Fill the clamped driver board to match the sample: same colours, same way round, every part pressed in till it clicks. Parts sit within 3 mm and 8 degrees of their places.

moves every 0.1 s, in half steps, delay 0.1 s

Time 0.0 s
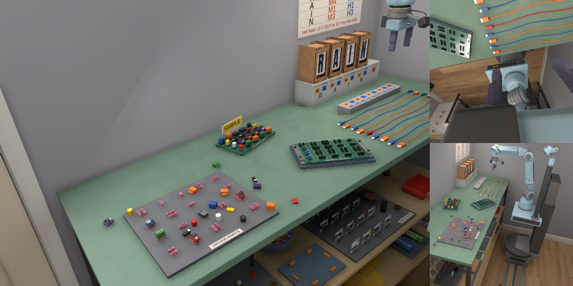C529 R636576520500600500582500558072e682523453

hold
B500502500
B500507500
B500514500
B500521500
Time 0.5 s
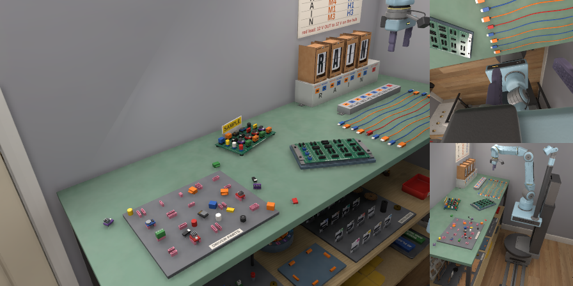C529 R634576519500600499582500558072e681523452

B500527500
B500533500
B500540500
B500545500
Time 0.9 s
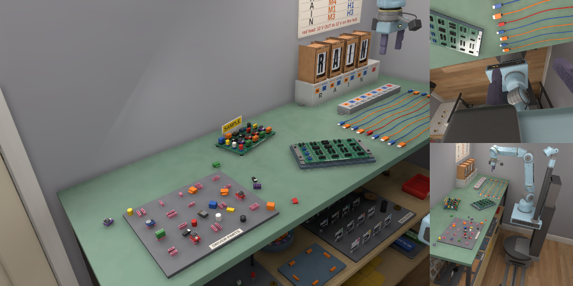C529 R624576512500600499582500558072e672523446

B500551500
B500554500
B500558500
B500562501
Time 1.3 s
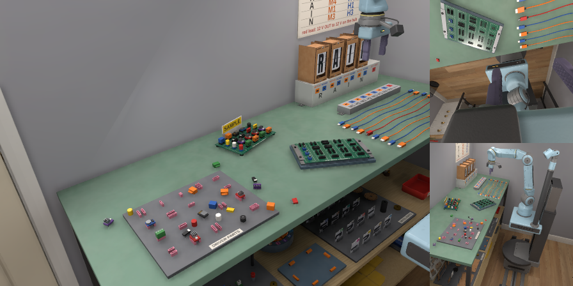C529 R605576499500600499582500558072e654523433

B500564501
B500568500
B500569500
B500570500
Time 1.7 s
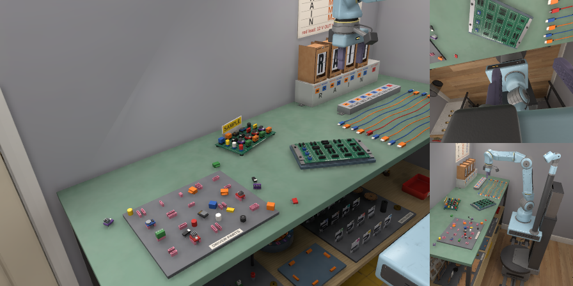C529 R581576482500600500581500558072e631523417

B500570500
B500568500
B500567500
B500565500
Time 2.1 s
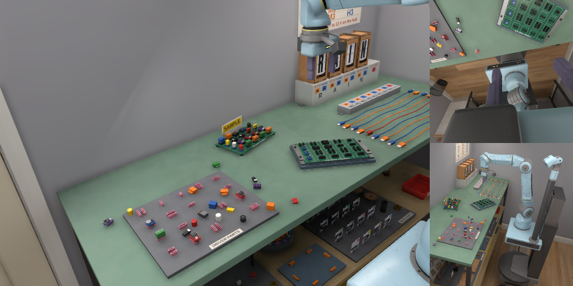C529 R556576465500600500581500558072e605523400

B500562501
B500560501
B500556500
B501552500
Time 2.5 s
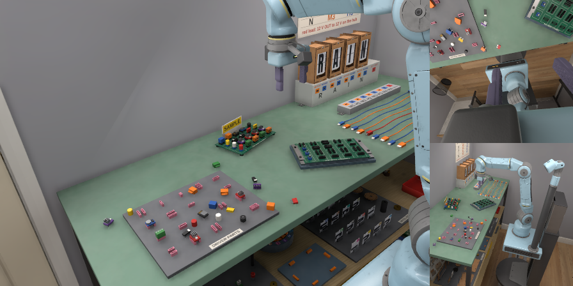C529 R534576449500600500581500558072e583523384

B501547500
B499541500
B500535500
B501529500
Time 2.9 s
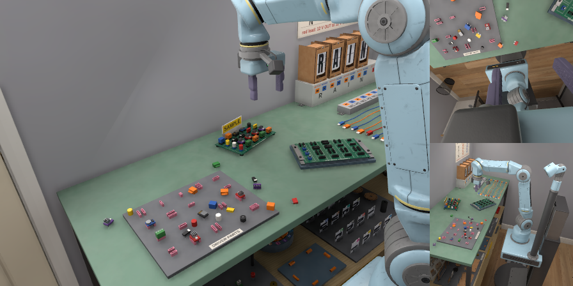C529 R517576437500600500581500558072e565523372

B500523500
B500516500
B500510500
hold
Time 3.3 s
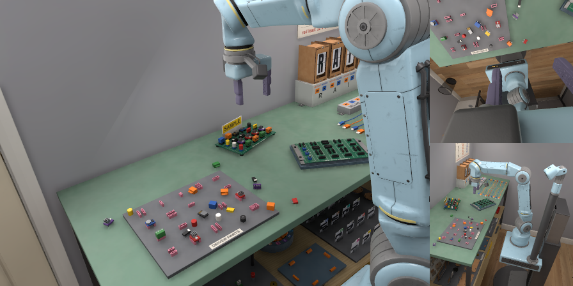C529 R509576433500600500581500558072e556523366

hold
hold
hold
R504486499500502500500
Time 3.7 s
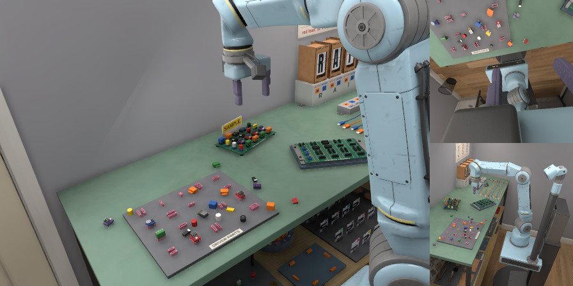C529 R509576433500600500581500558072e556523365

R516474501498506498500
R543468499492518497500
R567472500487532494460
R581480500481546493460
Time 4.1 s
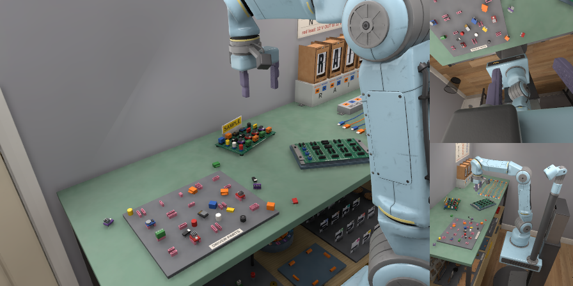C529 R516571432502600496587501550072e557523365

R584494498475556492460
R582512498471558493463
R575530499470558495500
R563552501472560499500
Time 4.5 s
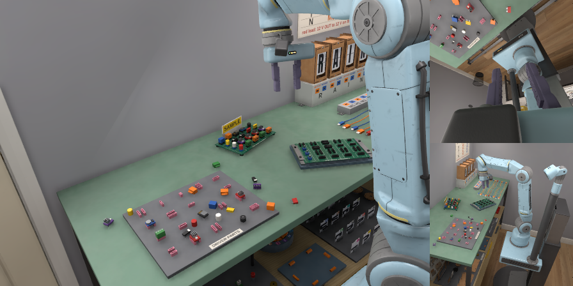C529 R532570432502598479599501516035e560523367

R549568500473560501500
R535576498473558505500
R527580499474558510500
R522582500476560512500e475514538
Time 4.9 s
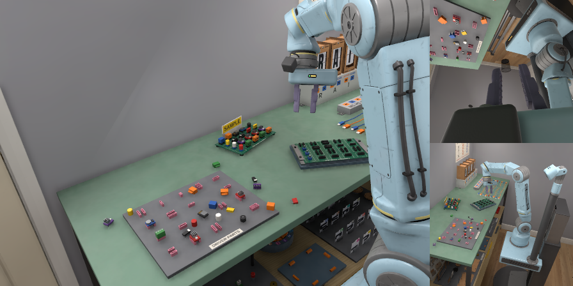C529 R544586432484590459594501465025e558524372

R516584501477560514500
R512586500479560517500
R512584500480558519500
R508582499484558522500
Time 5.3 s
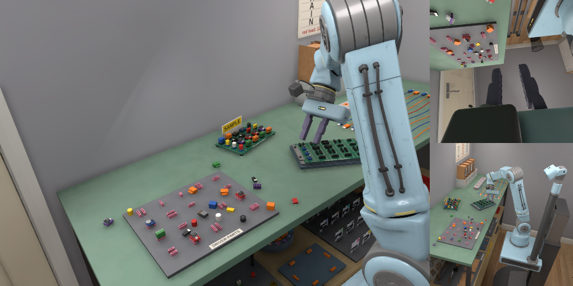C529 R547603432458580457572500431025e553527382

R506584501486558522500
R506584499490558525500e482536570
R504586501492558525500
R502584500494550521500
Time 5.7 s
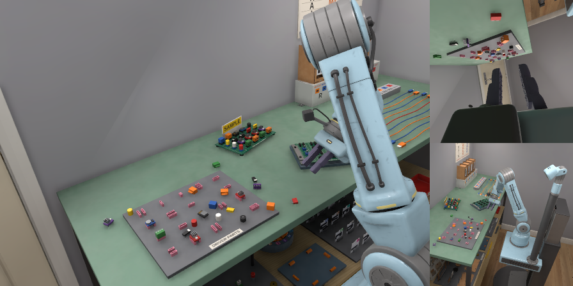C529 R549624432426564477530500404025e549534396

R502582500497538516500
R502562500500522510500
R502536500499510504500
R502518500
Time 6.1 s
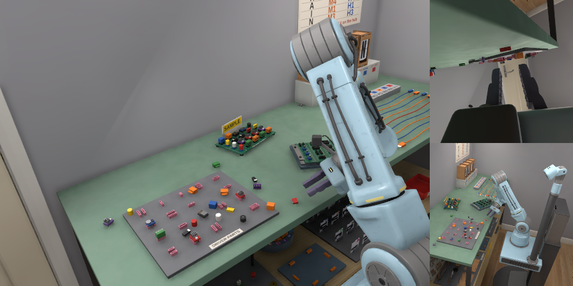C529 R549639432416555496505500400025e549544412

hold
hold
hold
R486508500
R474514497500502498500
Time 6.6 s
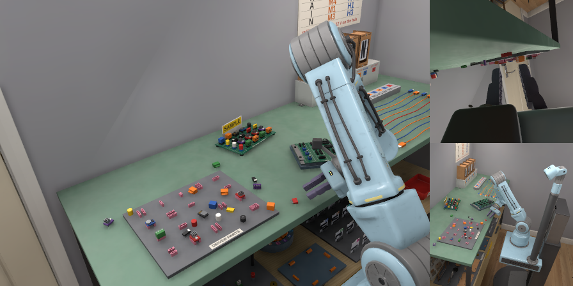C529 R549641433417555496504500400025e549546414

R470518499
R474518499
R480514500
R486508500
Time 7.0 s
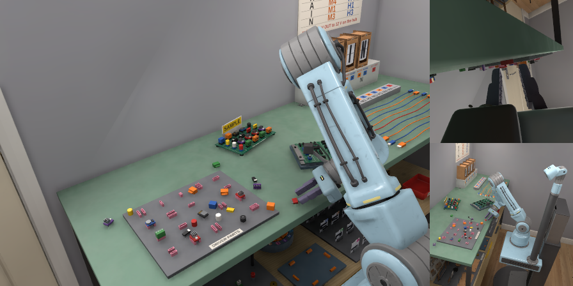C529 R543644432417556497504500400025e544548415

R492506497
R495504495
hold
hold
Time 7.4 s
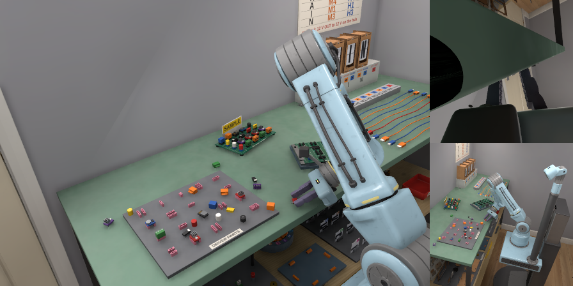C529 R541646432417556497504500400025e542549415

R500500500500500500475
hold
hold
hold
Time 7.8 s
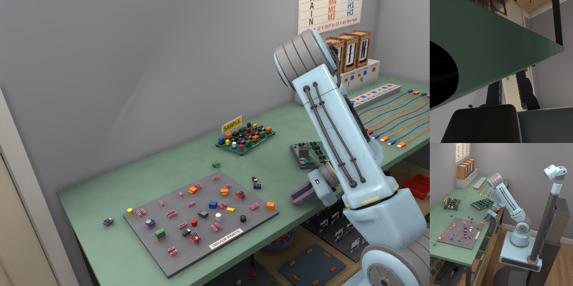C529 R541646432417556497504500400018e542549415

hold
hold
hold
hold
R500486500e496492489
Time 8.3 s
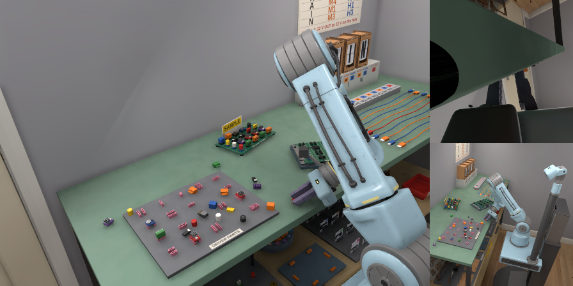C529 R541646432417556497504500400018e542549415

R502468502500498498500
R514450515502488490500
R527442531504476478500
R537452545506464467500
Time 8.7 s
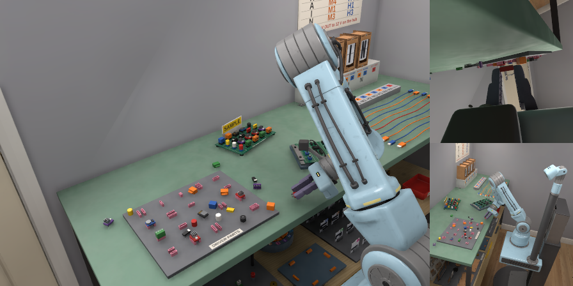C529 R542641432418557495505500400018e542545409

R544468552510454457500
R547482557514452454500e476506496
R549488559520450455500e471514503
R550494562524450457500
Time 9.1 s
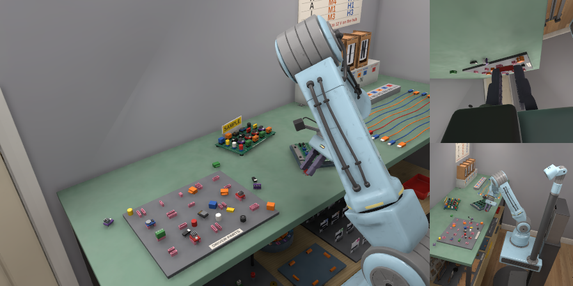C529 R551631444444580477539501408018e540542404

R551498560527450460500
R551500560531450461500
R549502559535450463500
R551502560538448468500
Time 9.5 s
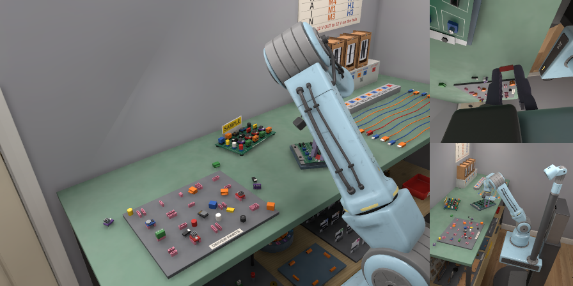C529 R561630455475595479567501426018e535544404

R551500560541450473500e493498491
R551502560545450475500
R551504560546450480500
R551506560547450486500
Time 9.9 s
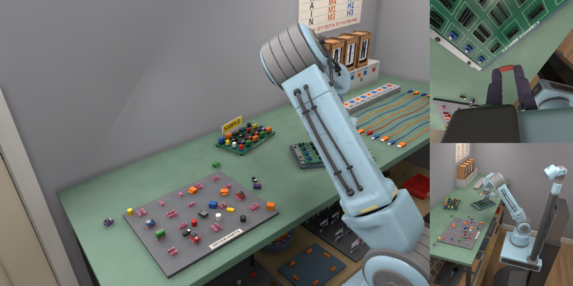C529 R573630470503600509592501461018e534543403

R549508557546452490500
R548512553540460493500e581480512
R545514546531468495500e577492524
R532520536521478498500e565500524
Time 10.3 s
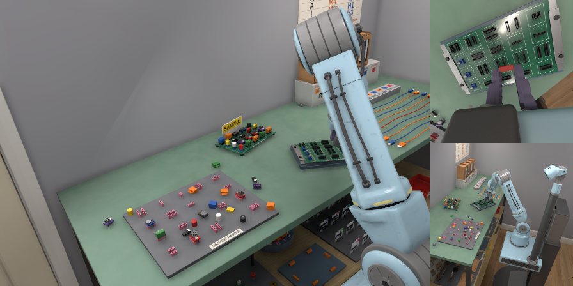C529 R584632483501591541600501496018e550538404

R523522520510490500500
R508522510504496501500
hold
hold
